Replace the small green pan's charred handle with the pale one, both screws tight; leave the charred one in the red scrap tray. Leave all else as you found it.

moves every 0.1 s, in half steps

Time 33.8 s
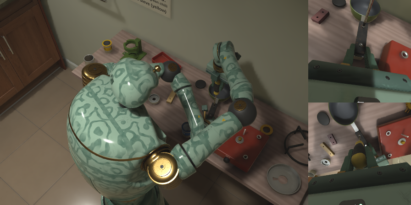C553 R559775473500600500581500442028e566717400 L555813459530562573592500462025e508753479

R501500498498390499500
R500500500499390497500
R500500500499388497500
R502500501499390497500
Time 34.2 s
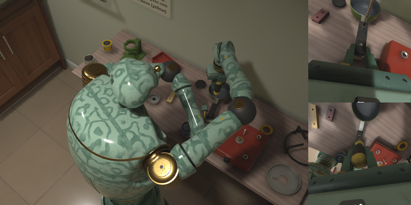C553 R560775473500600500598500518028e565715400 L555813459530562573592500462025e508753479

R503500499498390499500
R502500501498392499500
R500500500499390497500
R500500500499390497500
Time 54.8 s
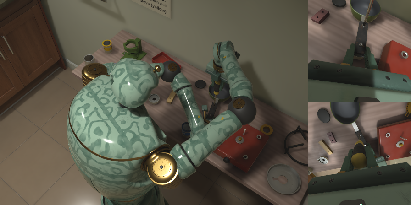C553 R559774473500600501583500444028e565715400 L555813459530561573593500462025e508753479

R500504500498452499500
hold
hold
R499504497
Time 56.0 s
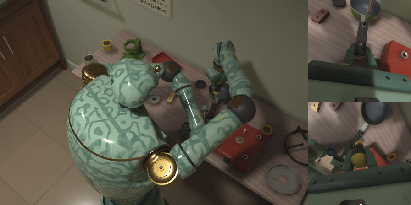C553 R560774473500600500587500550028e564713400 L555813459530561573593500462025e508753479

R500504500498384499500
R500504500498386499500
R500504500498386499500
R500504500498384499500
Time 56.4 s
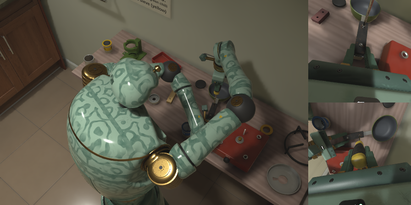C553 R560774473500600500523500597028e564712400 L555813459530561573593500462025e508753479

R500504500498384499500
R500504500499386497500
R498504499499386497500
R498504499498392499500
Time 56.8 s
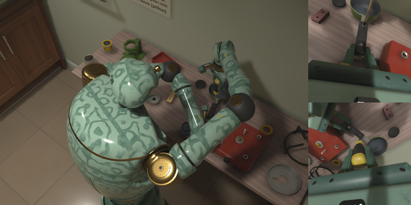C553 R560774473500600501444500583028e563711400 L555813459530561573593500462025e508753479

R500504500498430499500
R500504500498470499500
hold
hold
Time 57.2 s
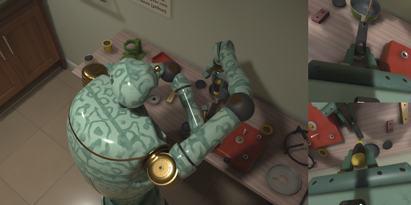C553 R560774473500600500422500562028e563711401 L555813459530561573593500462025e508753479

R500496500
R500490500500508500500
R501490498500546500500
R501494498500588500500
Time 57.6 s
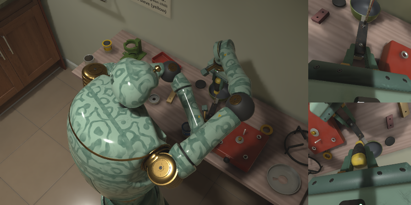C553 R560773473500600500437500578028e563710401 L555813459530561573593500462025e508753479

R501498498500608500500
R498498499502614501500
R499498497502614501500
R499498497502616501500
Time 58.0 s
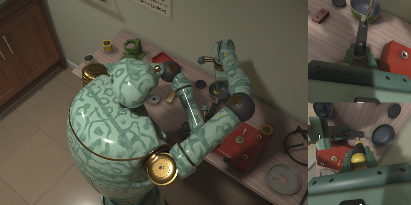C553 R560773473500600500514500599028e563711400 L555813459530561573593500462025e508753479

R498498499500616500500
R498500499500614500500
R498500499502614501500
R498498499502614501500
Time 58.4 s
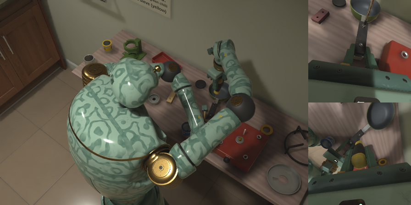C553 R560773473500600500583500555028e563711400 L555813459530561573593500462025e508753479

R498498499502614501500
R498500499500614500500e504510501
R498500499500614500500
R498498499502616501500
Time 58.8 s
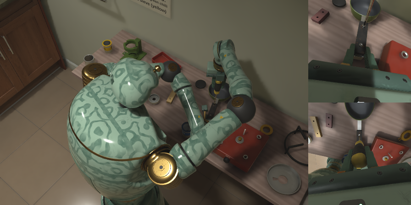C553 R560773473500600500597500476028e564713400 L555813459530561573593500462025e508753479

R498498499502616501500
R498498499502616501500
R497500501500614500500
R497500501499614502500
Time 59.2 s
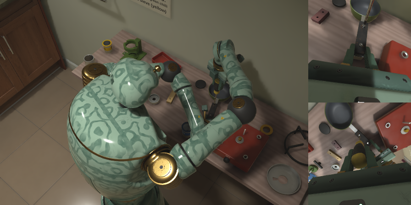C553 R559773473500600500547500412028e565714400 L555813459530561573593500462025e508753479

R497498501499614502500
R500498500502614501500
R500498500502614501500
R500500500500610500500
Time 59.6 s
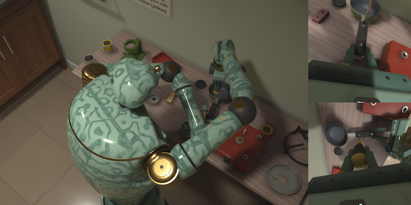C553 R559773473500600501467500405028e565715400 L555813459530561573593500462025e508753479

R500504500500586500500
R499506502500556500500
R500506500500526500500
R498506499500502500500
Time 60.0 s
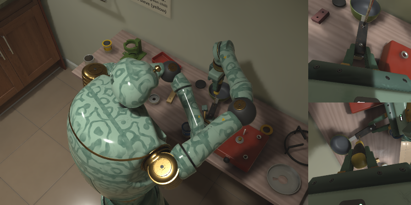C553 R559774473500600500437500422028e565717401 L555813459530561573593500462025e508753479

R499504497500458500500
R499504497500416500500
R498504499498394499500
R498504499498390499500
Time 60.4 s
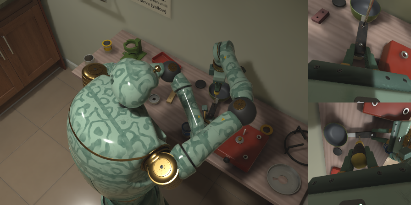C553 R559774473500600500490500401028e565716400 L555813459530561573593500462025e508753479

R499504497498388499500
R499504497498388499500
R499504497498390499500
R499504497498390499500
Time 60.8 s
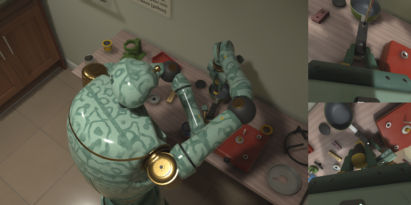C553 R559774473500600500563500422028e565714400 L555813459530561573593500462025e508753479

R501504498498388499500
R501504498497388501500
R501504498498388499500
R499504497498390499500
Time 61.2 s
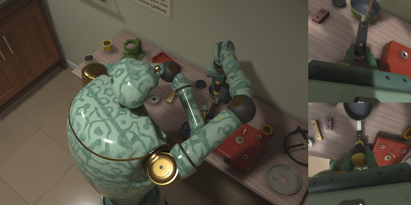C553 R560774473500600500600500491028e564713400 L555813459530561573593500462025e508753479

R501504498498390499500
R501504498498390499500
R500504500498388499500
R500504500498388499500
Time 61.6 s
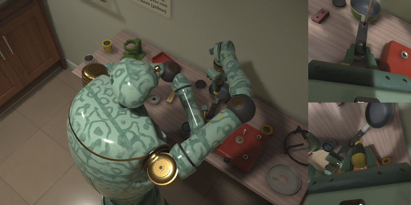C553 R560774473500600500577500564028e564712400 L555813459530561573593500462025e508753479

R500504500498390499500
R500504500498388499500
R500504500499388497500
R498504499499390497500
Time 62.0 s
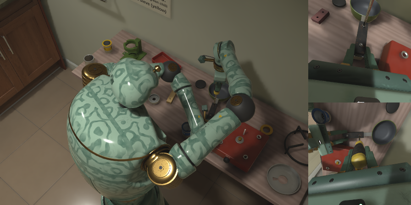C553 R560774473500600500508500600028e563711400 L555813459530561573593500462025e508753479

R500504500498390499500
R500504500498390499500
R500504500498390499500
R498502499499396497500
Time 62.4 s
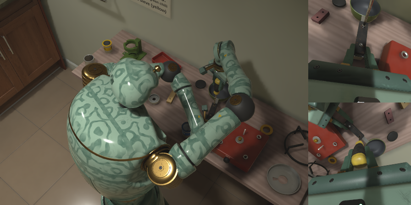C553 R560774473500600500436500577028e563711401 L555813459530561573593500462025e508753479

R498502499498432499500
hold
hold
hold
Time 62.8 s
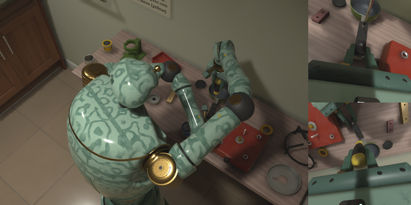C553 R560774473500600500422500563028e563711401 L555813459530561573593500462025e508753479

R500492500
R498484499
R498478499
R499480497501506498500
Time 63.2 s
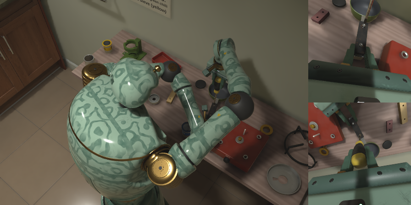C553 R560771473500600500422500563028e562709401 L555813459530561573593500462025e508753479

R501488498500544500500
R499496497500584500500
R499500497502604501500
R498498495502610501500
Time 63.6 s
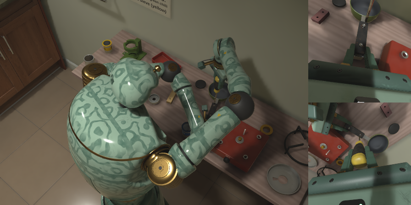C553 R560770473500600500471500596028e562709400 L555813459530561573593500462025e508753479

R498498495502610501500
R498498495500610500500
R499500497500610500500
R497500497502610501500
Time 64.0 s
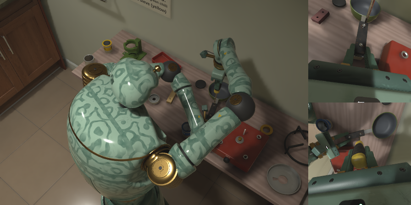C553 R559770472500600499548500587028e563709400 L555813459530561573593500462025e508753479

R497500497502608501500
R498498495502608501500
R498498495500610500500
R497498497500610500500e507512498
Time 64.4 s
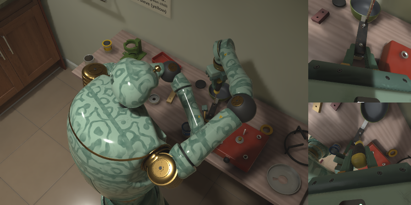C553 R559770471500600500596500527028e563709399 L555813459530561573593500462025e508753479

R497498497502610501500
R499500497502610501500
R497500497499610502500
R496498499499610502500
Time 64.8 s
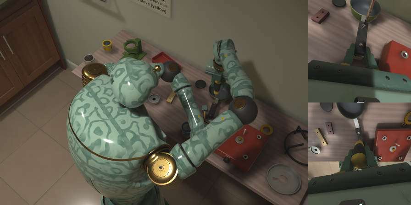C553 R559770470499600500586500450028e565711398 L555813459530561573593500462025e508753479

R496498499500610500500
R497498497501608498500
R497498497500610500500
R498500499502610501500
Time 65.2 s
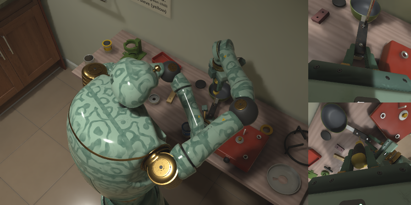C553 R558770470500600500524500403028e565712398 L555813459530561573593500462025e508753479

R498500499502610501500
R499498497500610500500
R499498497499610502500
R499498497502610501500
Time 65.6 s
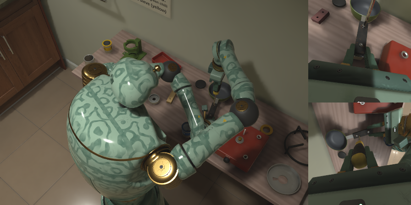C553 R558770470500600500448500415028e566714398 L555813459530561573593500462025e508753479

R499500497502610501500
R499500497500610500500
R499498497499610502500
R498498495500602500500
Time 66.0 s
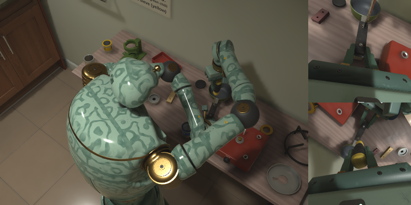C553 R558770469500600500403500477028e567716397 L555813459530561573593500462025e508753479

R492498482502566501500
R484498468
R483500461
R484500464
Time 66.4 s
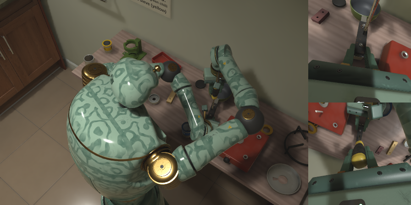C553 R555770463500600501400500497028e570716392 L555813459530561573593500462025e508753479

R490498477
R495498492
hold
hold
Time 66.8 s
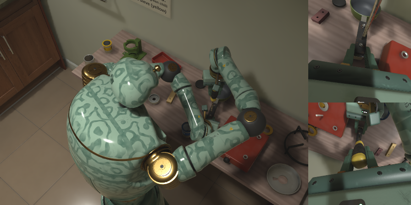C553 R554770461500600501400500497028e571716390 L555813459530561573593500462025e508753479

R500508496
R497518490500502500500
R499520491
R500514496
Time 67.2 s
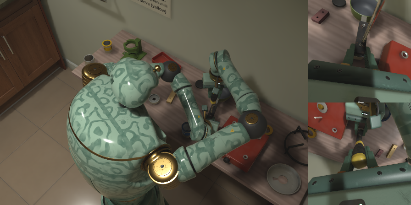C553 R554774460500600501400500498028e572718389 L555813459530561573593500462025e508753479

R498510499
R498508499
R500506500
hold
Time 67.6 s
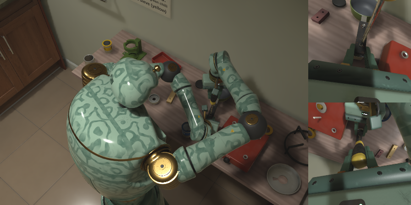C553 R554774460500600501400500497028e572719389 L555813459530561573593500462025e508753479

hold
R500506500498454499500
R498506499499408497500
R498506499499388497500
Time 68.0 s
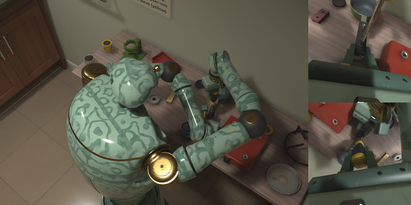C553 R554774460500600501409500457028e572718389 L555813459530561573593500462025e508753479

R498506499499386497500
R498506499498386499500
R498506499498386499500
R498504499498384499500
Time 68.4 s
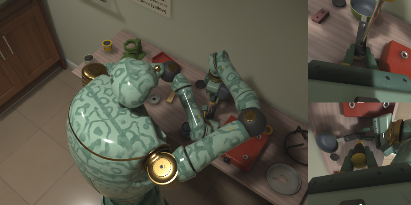C553 R554775460500600500469500405028e571715389 L555813459530561573593500462025e508753479

R499504497500384500500
R499504497500386500500
R499504497498386499500
R498504499498386499500
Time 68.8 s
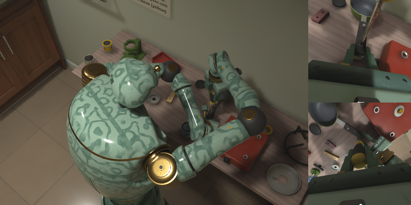C553 R554775459500600500549500413028e570713389 L555813459530562573592500462025e508753479

R499504497498386499500
R499504497498384499500
R501504498497386501500
R501504498497386501500
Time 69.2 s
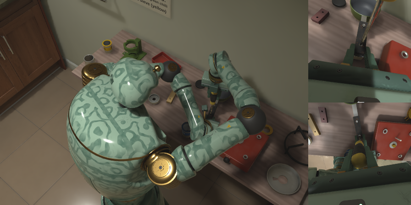C553 R554775459500600500597500477028e570711389 L555813459530562573592500462025e508753479

R501504498498386499500
R499504497498386499500
R501504498498384499500
R501504498498386499500
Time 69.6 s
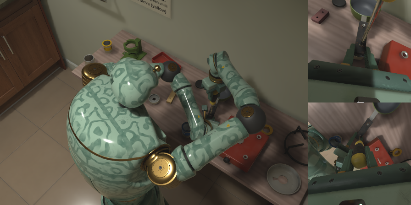C553 R554775459500600501583500556028e569710389 L555813459530562573592500462025e508753479

R501504498498386499500
R500504500498386499500
R500504500496386499500
R500504500496386499500
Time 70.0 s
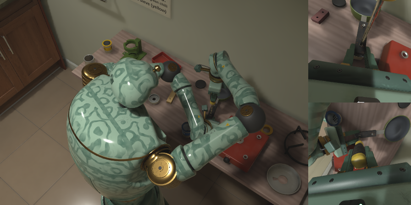C553 R554775459500600500516500599028e569708389 L555813459530562573592500462025e508753479

R500504500498384499500
R501504498498386499500
R500504500498386499500
R500504500498384499500
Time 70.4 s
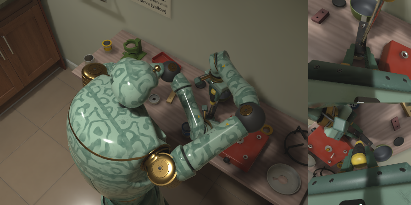C553 R554775460500600500439500579028e568708389 L555813459530562573592500462025e508753479

R500504500499394497500
R498504499499432497500
R500504500498472499500
hold
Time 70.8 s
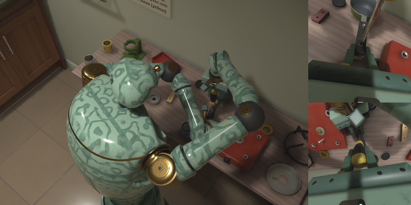C553 R554775460500600500412500548028e568707389 L555813459530562573592500462025e508753479

hold
R499496497
R498490499500508500500
R498490499500546500500
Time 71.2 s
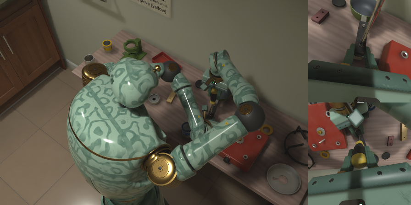C553 R554774460500600500415500553028e568707389 L555813459530562573592500462025e508753479

R498494499500588500500
R501498498500610500500
R501498498500614500500
R501498498502614501500
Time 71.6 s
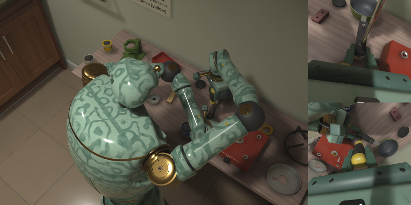C553 R554773459500600499477501597028e568707389 L555813459530562573592500462025e508753479

R498498499502614501500
R498500499502616501500
R498500499500616500500
R499498497500614500500
